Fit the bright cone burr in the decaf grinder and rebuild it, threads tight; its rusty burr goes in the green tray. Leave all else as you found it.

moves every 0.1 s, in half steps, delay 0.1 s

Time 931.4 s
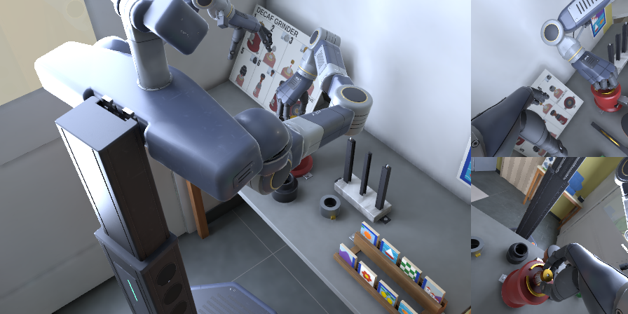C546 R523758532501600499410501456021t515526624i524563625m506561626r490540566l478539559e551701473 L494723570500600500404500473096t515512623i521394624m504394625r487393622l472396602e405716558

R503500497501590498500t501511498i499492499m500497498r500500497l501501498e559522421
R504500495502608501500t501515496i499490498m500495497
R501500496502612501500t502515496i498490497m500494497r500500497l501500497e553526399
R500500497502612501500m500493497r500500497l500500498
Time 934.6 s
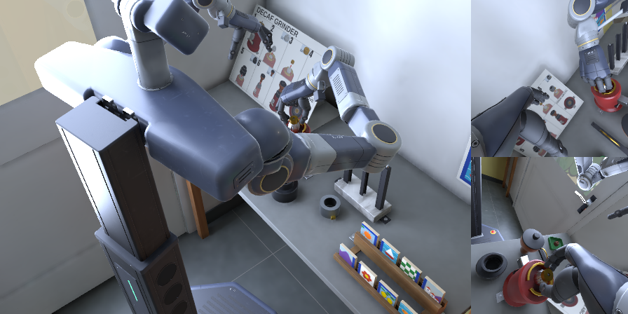C546 R524758532501600499400501509031t515524624i524570626m506569625r490540566l479538559e560710458 L494723570500600500404500473096t515512623i521394624m504394625r487393622l472396602e405716558

R498498499500392500500
R500498497500408500500t500505500i500493500m500495500
R498498496500450500500t500505500i500493500m500494500
Rt501500500i500496500m500494500
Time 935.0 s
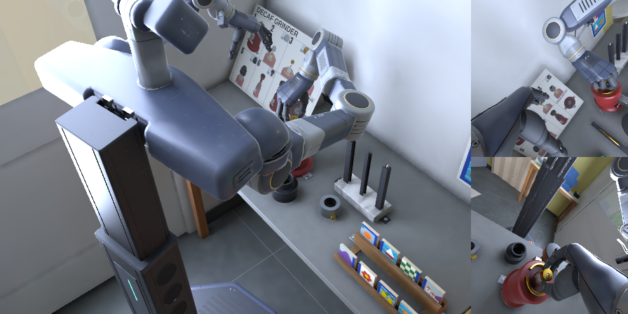C546 R523758532499600500414499450020t515528625i524563626m506563626r490540566l479539560e550704474 L494724570500600500404500473096t515512623i521394624m504394625r487393622l472396602e405716558

Ri500499499m500495500
Rt500503499i499497498m500499499
R503500497500518497500t501510498i499493498m500497498r500500499l500500499
R503502497500560497500t501515496i499490498m500495497r500500497l500500497e538516453
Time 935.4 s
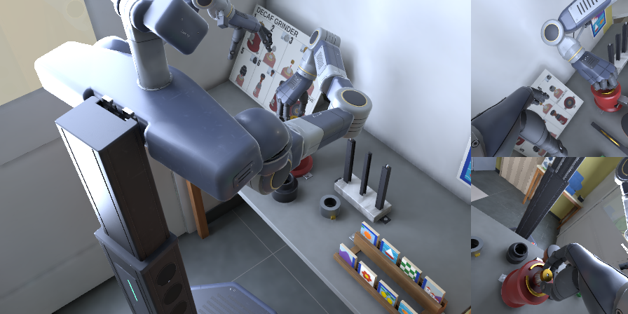C546 R523758532501600500412500453019t514528625i524562626m506561625r490540566l479539560e550704473 L494723570500600500404500473096t515512623i521394624m504394625r487393622l472396602e405716558

R503500497500596500500t502517495i499489497m500493497l501500497
R502500494502610501500t503518495i498489497m500492497r500500497e556536402
R501500496502610501500r500500497l501501498
R501500496502608501500t505517495m499492497r500500497l501500498e537524406
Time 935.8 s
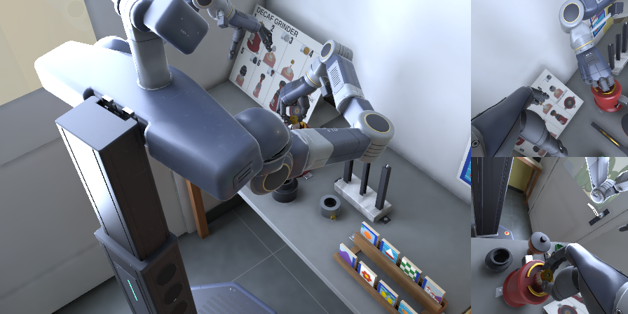C546 R523758532500600499407501536016t512529624i525560626m507561625r490540562l479540556e562711454 L494723570500600500404500473096t515512623i521394624m504394625r487393622l472396602e405716558

R501500496501606498500r500500497l500500498
R500498497501600498500t506517495r500500497l500500498
R498500496502592501500e508516452
R498500496502590501500t506517495r500501498l500501498e484554469
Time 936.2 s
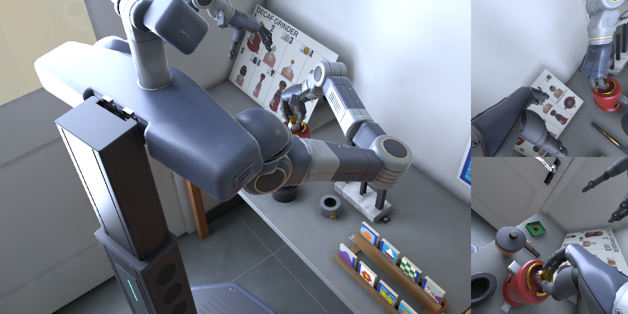C546 R524758532500600499454501589016t513530624i525561626m506561625r491540559l479540554e566713439 L494723570500600500404500473096t515512623i521394624m504394625r487393622l472396602e405716558

R498500496500592500500e469570488
R498498496501596498500
R498498496501598498500t506517495m500491496r499501499l500501498
R497498497501602498500
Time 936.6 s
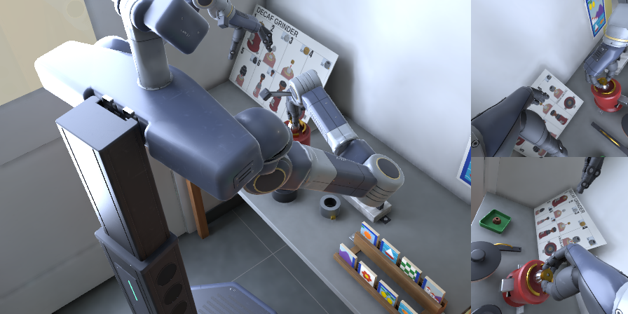C546 R524758532499600500514501599016t513530624i525561626m506561625r490541557l479541552e560725440 L494723570500600500404500473096t515512623i521394624m504394625r487393622l472396602e405716558

R497498497500606500500e457520576
R497498497500600500500t507517495i497489496r500501499
R497498497500562497500
R498498496500522497500
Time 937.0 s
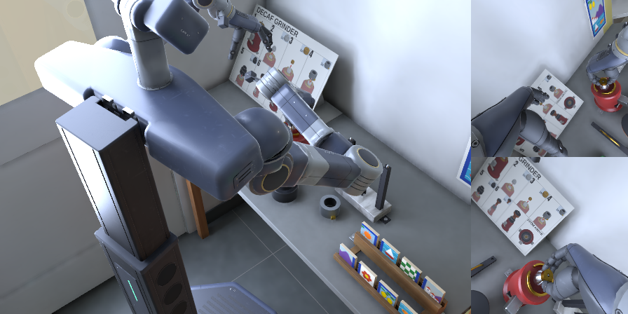C546 R523758532499600500571501570016t512530624i525560626m507562626r490542556l478542551e552729453 L494724570500600500404500473096t515512623i521394624m504394625r487393622l472396602e405716558

hold
hold
Rt507512497i498493498m499492497r500501500
R500496497t502503499i499498499m500498499r500501500
Rt500499500i500501500m500501500r500499500
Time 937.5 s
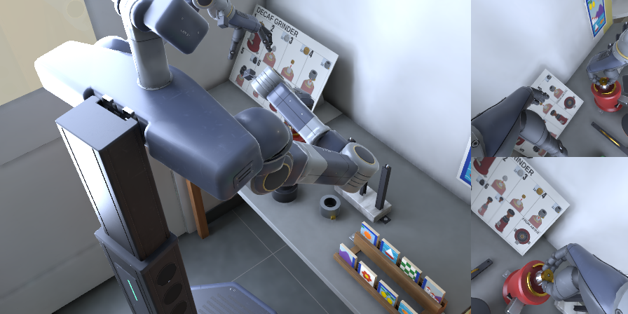C546 R523758532499600500572500569017t512529624i525560626m506563626r490543556l478542551e551729454 L494723570500600500404500473096t515512623i521394624m504394625r487393622l472396602e405716558

R500492497r500499500
R501474496500502500500t500499500i500501500m500501500
R502460491t500498500i500502500m500502500
R515468463500498500500t501492500i500511499m500508499r500499502l500499501e519490479
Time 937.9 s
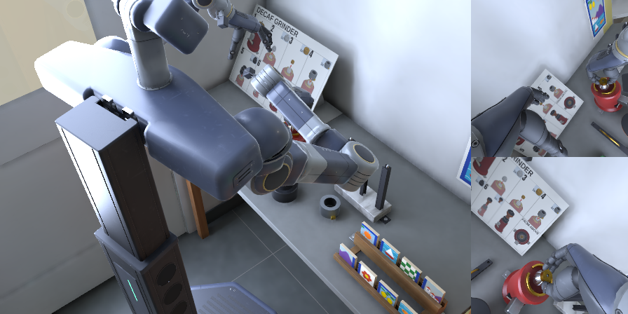C546 R524753531499600500573500569021t512527624i525562626m507565626r490542556l478542551e552727455 L494723570500600500404500473096t515512623i521394624m504394625r487393622l472396602e405716558

R528488433t502484500i499518499m500516499r500497503l500498505e528506440
R539514416500496500500t502481500i499521499m500519499r500499506l500499504e525524409
R539534413500496500500t502487500i499514500m500514500l501498504e516532392
R538546415500496500500r500500503l501499504e505530383
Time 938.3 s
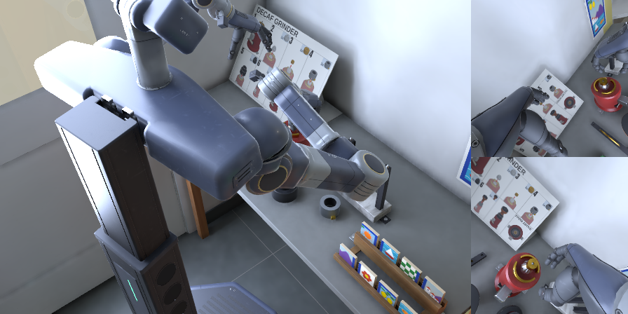C546 R531755516500600501571500571061t514509624i524584625m507584625r490540562l478540555e557731437 L494723570500600500404500473096t515512623i521394624m504394625r487393622l472396602e405716558

R535550418498496499500r500500502l501499504
R534554420498496499500r500500502
R534556422500496500500r500500502e481504374
R533560424499496502500r500500502e480490378
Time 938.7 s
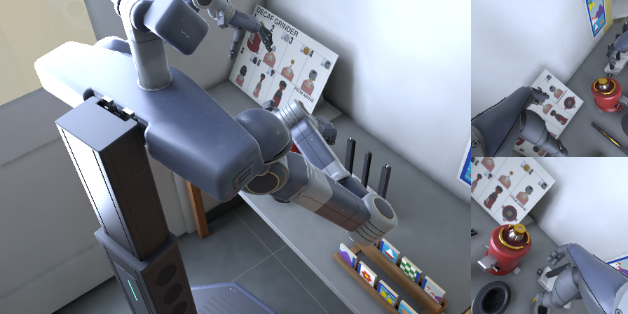C546 R538766500500600500569500573064t515507624i524586625m507587625r490540564l479539559e554735409 L494723570500600500404500473096t515512623i521394624m504394625r487393622l472396602e405716558

R532564428499496502500e478480387
R528568433500496500500e476474403
R525570443
R515560466500498500500
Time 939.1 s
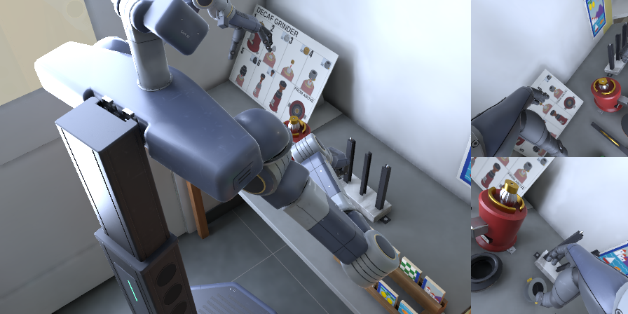C546 R545782484500600500566500575064t515507624i524586625m507587625r490540566l479539559e549730388 L494723570500600500404500473096t515512623i521394624m504394625r487393622l472396602e405716558

R504544485
R499522494
R500506497
hold
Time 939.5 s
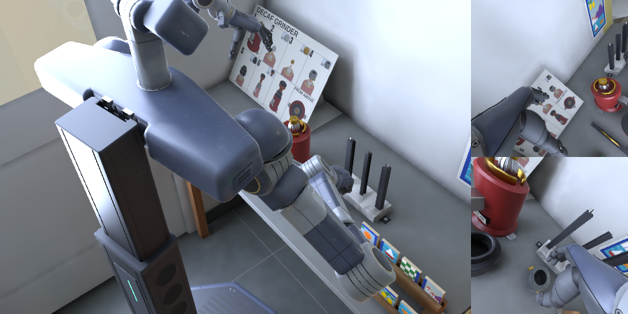C546 R546788483499600500566500575064t515507624i524586625m507587625r490540566l479539559e547730385 L494723570500600500404500473096t515512623i521394624m504394625r487393622l472396602e405716558

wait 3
R497498500
hold
R497498500
hold
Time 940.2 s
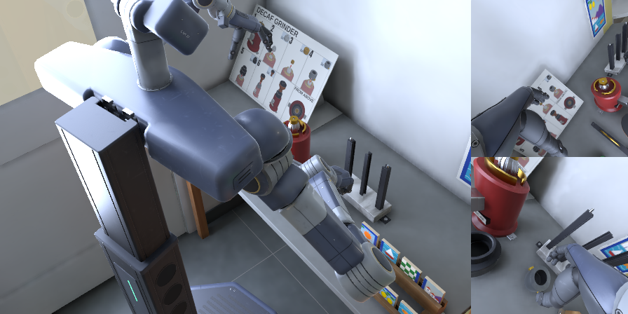C546 R545788483499600500566500575064t515507624i524586625m507587625r490540566l479539559e547730385 L494723570500600500404500473096t515512623i521394624m504394625r487393622l472396602e405716558

hold
R500512500
R502526501
R500534500
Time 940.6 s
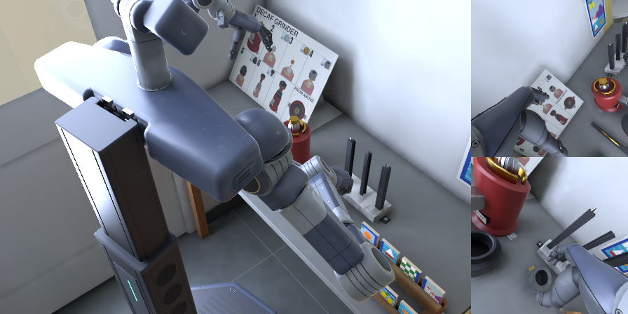C546 R545791483499600500566500575064t515507624i524586625m507587625r490540566l479539559e546731386 L494723570500600500404500473096t515512623i521394624m504394625r487393622l472396602e405716558

R500538500t500505500i500496500m500496500
R498530499i500495500m500495500
R498518499t500505500i500495500m500495500
R498510499t500505500i500495500m500495500
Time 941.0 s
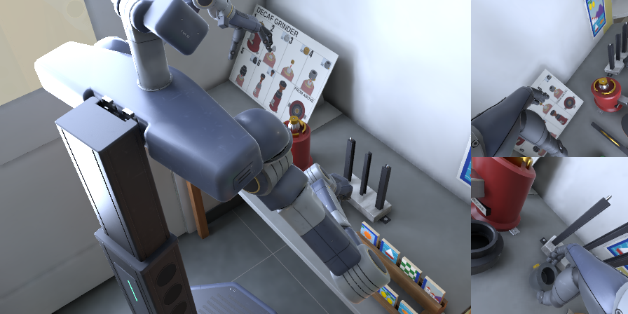C546 R546797483499600500566500575056t515511624i524581625m507582625r490540566l479539559e545733386 L494723570500600500404500473096t515512623i521394624m504394625r487393622l472396602e405716558

Rt501500500i500495500m500495500
R498502499t500501500i500499500m500499500
Rt501509500i500497500m500497499r500501499l500501499
Rt501518498i499494499m500494498r500500497l500500498
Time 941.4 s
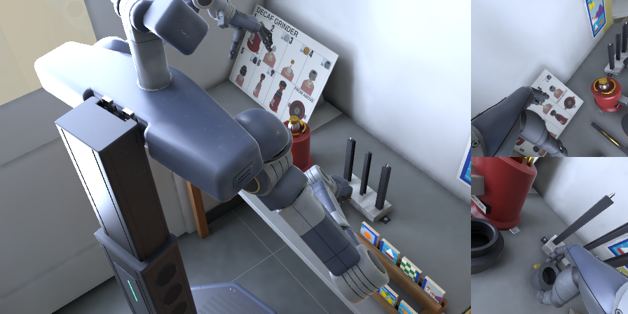C546 R546798483499600500566500575054t515511624i524580626m507580625r490540565l479539559e544734386 L494723570500600500404500473096t515512623i521394624m504394625r487393622l472396602e405716558

Rt501522497i499491499m500491498l501500497
R498496499r500500497l501500497
R500480500t501521497i499489499m500489498r500500497
R500458500r500500497l500500498
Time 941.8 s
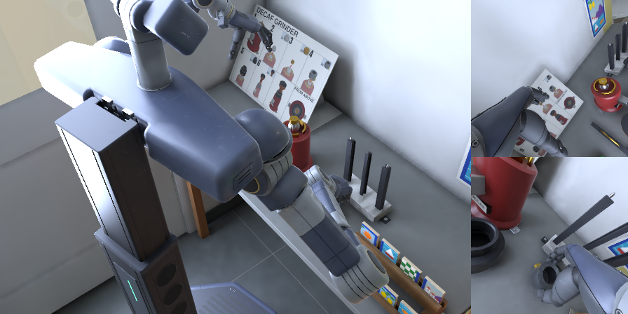C546 R546797483499600500566500575051t515513624i524579625m507580625r490540561l479539556e545733386 L494723570500600500404500473096t515512623i521394624m504394625r487393622l472396602e405716558

R497430503500496500500r500500497l500500498
R495408506500494500500l500501498
R491398514500492500500r500501498l500501498e538472523
R487398523500490500500e544474538
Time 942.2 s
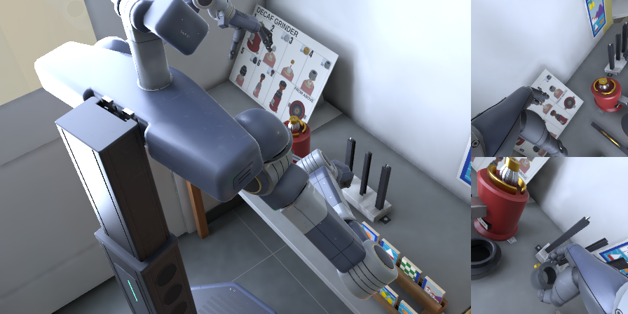C546 R544776486499600500562500578051t515513624i524579626m507580625r491540558l479540553e550728388 L494723570500600500404500473096t515512623i521394624m504394625r487393622l472396602e405716558

R481402536498488499500e549480557
R478406546498486499500r499501498l500501499e548482577
R472414557500484500500e547482592
R467424566500484500500e543478602
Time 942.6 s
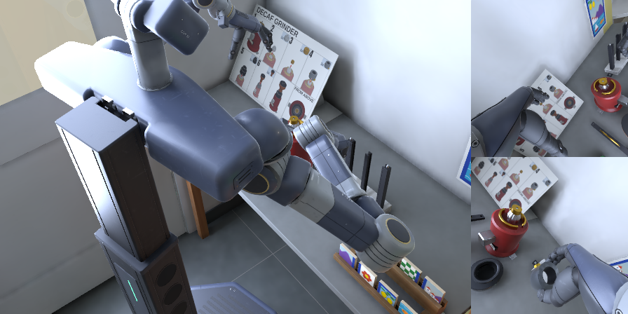C546 R539757497499600500553501585051t515513624i524579626m507580625r490541556l478541552e561724403 L494724570500600500404500473096t515512623i521394624m504394625r487393622l472396602e405716558

R464434574500484500500r500502499l500501499e535474613
R460442581500484500500e525470615
R458454587503482500500e513470611
R455466590503480500500e503470605
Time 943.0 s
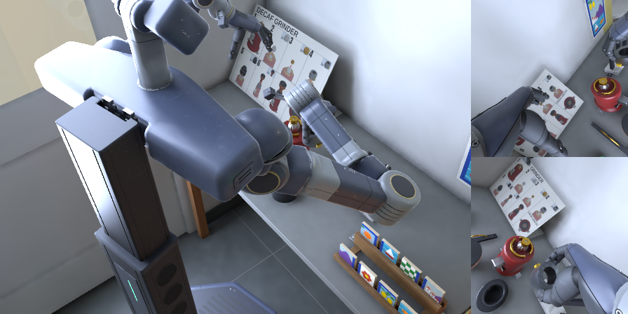C546 R532746513499600499543501590051t515513624i524579626m507580625r490543556l478542551e566718428 L494723570500600500404500473096t515512623i521394624m504394625r487393622l472396602e405716558

R455480590500480500500e493476597
R459492585500482500500e485482586
R471508561503488500500e484498551
R486520530503492500500e489508520
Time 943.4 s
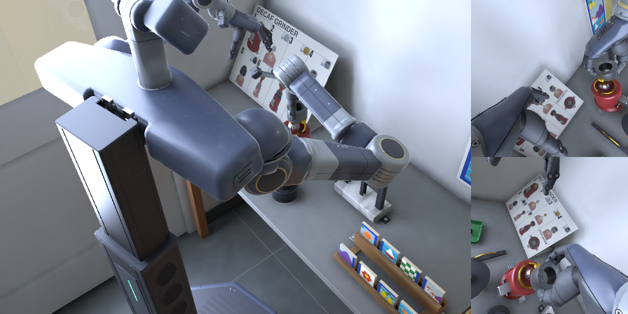C546 R524745531500600499531501595051t515513624i524579626m507580625r490543556l478542551e564714446 L494723570500600500404500473096t515512623i521394624m504394625r487393622l472396602e405716558

R495518506e496508502
R500506497
hold
hold
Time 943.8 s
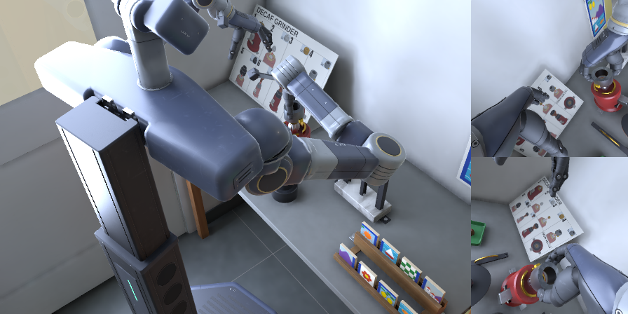C546 R523747532499600500530501595051t515513624i524579626m507580625r490543556l478542551e563715446 L494723570500600500404500473096t515512623i521394624m504394625r487393622l472396602e405716558

hold
hold
R500500497500502500500
R500504497
R498516499500502500500
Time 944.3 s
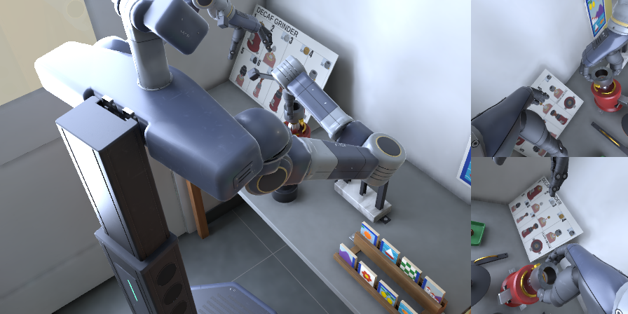C546 R523748532499600500530501595051t515513624i524579626m507580625r490543556l478542551e563715446 L494723570500600500404500473096t515512623i521394624m504394625r487393622l472396602e405716558

R500524497
R500528497
R500530497t502522496
R500532497
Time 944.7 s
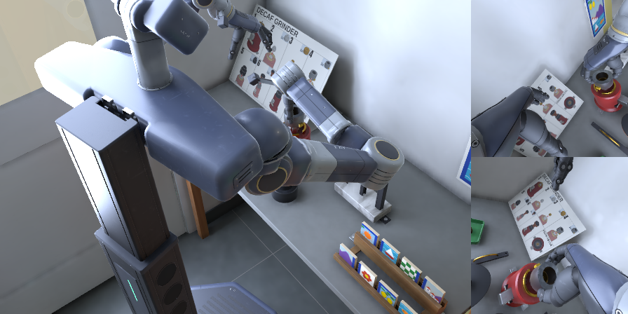C546 R523753532499600500531501595051t515513624i524579626m507580625r490543556l478542551e562719445 L494723570500600500404500473096t515512623i521394624m504394625r487393622l472396602e405716558

R498530499
R498524499e497508495
R498518496e498504496
R500510497e500502497
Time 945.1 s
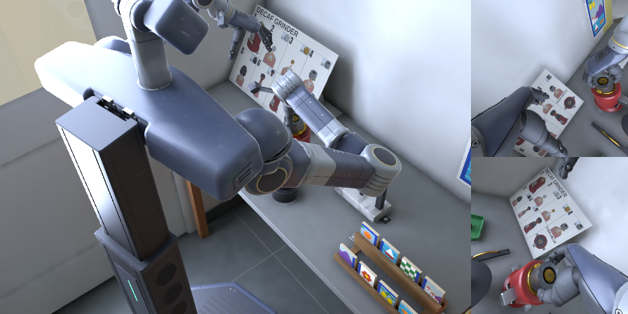C546 R523760532499600500531501595051t515513624i524579626m507580625r490543556l478542551e561721443 L494723570500600500404500473096t515512623i521394624m504394625r487393622l472396602e405716558

hold
hold
hold
Rt501511499i499495499m500495499
R500498497t500501500i500501500m500500501
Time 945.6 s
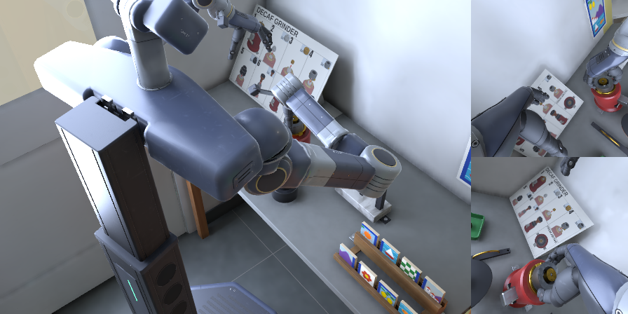C546 R523760532499600500531500595053t515513624i524580625m507581626r490543556l478542551e561721443 L494723570500600500404500473096t515512623i521394624m504394625r487393622l472396602e405716558

Rt500499500i500502500m500502500
R500492497t500498500i500503500m500503500
R500472497t500497500i500503500m500503499
R498454493t500499500i500501500m500501500
R489454466500504500500t500498500i500502500m500501500r500499501l500500501
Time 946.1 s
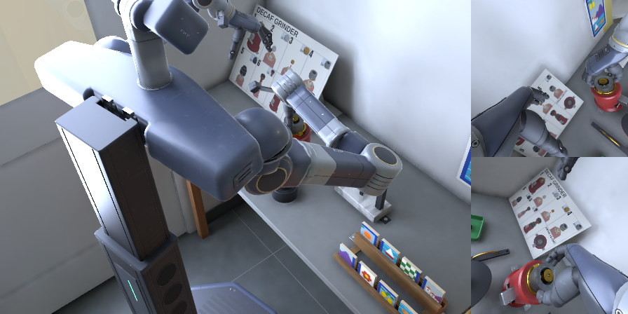C546 R523755532499600500531500595059t515510624i524583626m507584625r490543556l478542551e562719444 L494723570500600500404500473096t515512623i521394624m504394625r487393622l472396602e405716558

R479468434500510500500t500499500i500501500r500498504l500498504e509496479
R474500412500514500500l500499503e505514463
R471532405500514500500t500501500r500499506l501498505e496532451
R472558413500514500500r500499505l500500503e488542444
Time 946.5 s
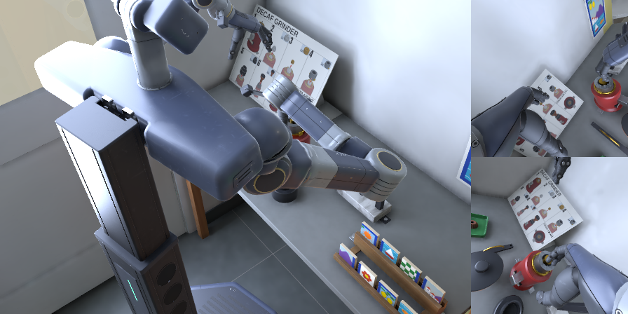C546 R517756513499600500541500591060t515509624i524584626m507584625r490541562l478540556e563722436 L494723570500600500404500473096t515512623i521394624m504394625r487393622l472396602e405716558

R477576427500512500500r500499504l500500503e482542442
R483590448498512499500r500500502l500500502e482540449
R488596467497510500500r500500502e480534461
R493580484499506502500e485524475
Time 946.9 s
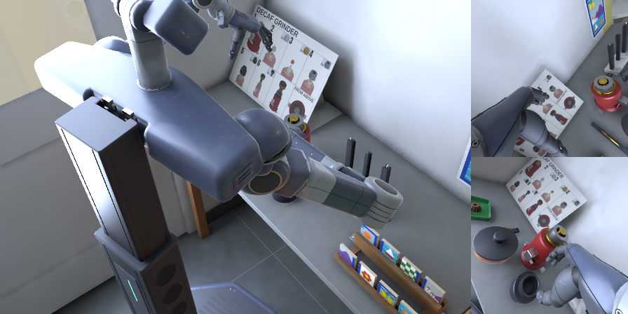C546 R514776503499600500548501588059t515510624i524584626m507584625r490540565l478540558e558731425 L494723570500600500404500473096t515512623i521394624m504394625r487393622l472396602e405716558

R498556493500504500500l501500501e491514485
R500528497
hold
Rl500499501
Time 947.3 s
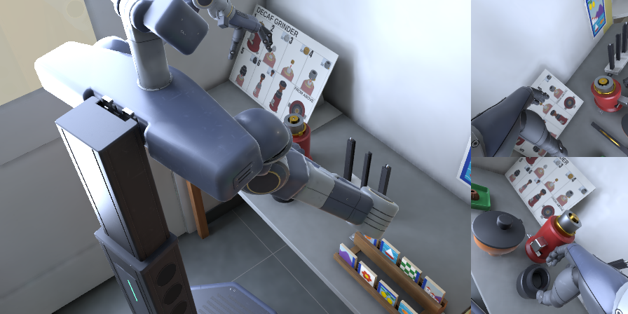C546 R514781503500600500549500587059t515510624i524584626m507584625r490540566l479539559e557733423 L494723570500600500404500473096t515512623i521394624m504394625r487393622l472396602e405716558

hold
R500500497
R501512498
R500524500
R498534499
R500538497t500504500i500496500m500496500
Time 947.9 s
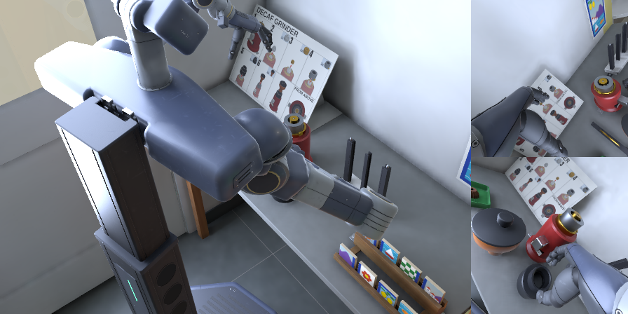C546 R514785503500600500549501587059t515510624i524584626m507584625r490540566l479539560e556734423 L494723570500600500404500473096t515512623i521394624m504394625r487393622l472396602e405716558

R500528497t500505500i500495500m500495500
R498516499i500495500m500495500
R498508499t500499500i500495500m500499500
R500506497t500503500i500498500m500498500
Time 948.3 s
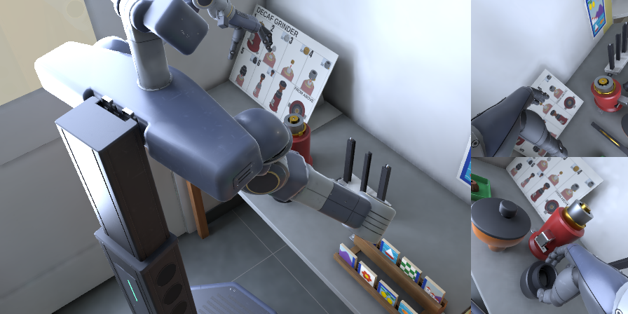C546 R514790503500600500549500587052t515513625i524579626m507581626r490540566l479539560e555735422 L494723570500600500404500473096t515512623i521394624m504394625r487393622l472396602e405716558

Rt501511499i499496499m500495499r500500498l500501498
Rt501519497i499493499m499492498r500500497l501500497
Rt501520497i499492499m499491498r500500497l501501497
Rt501520497i499490499m500490498r500500497l501501497
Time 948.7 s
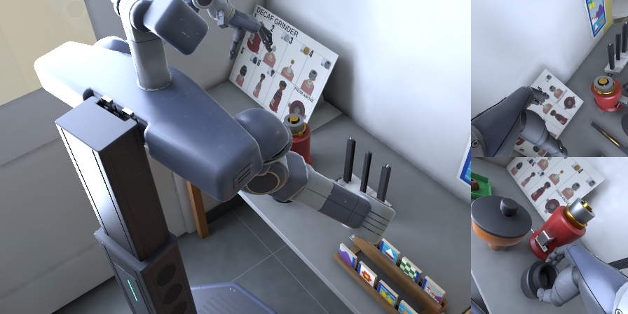C546 R514791503500600500549500587049t515515624i524578625m506580625r490540563l479539557e555735422 L494723570500600500404500473096t515512623i521394624m504394625r487393622l472396602e405716558

R500496500m500489498r500500497
R500480500r500500497l500500498
R498460499m500490498r500500497l500500498
R497432500500494500500e516480515
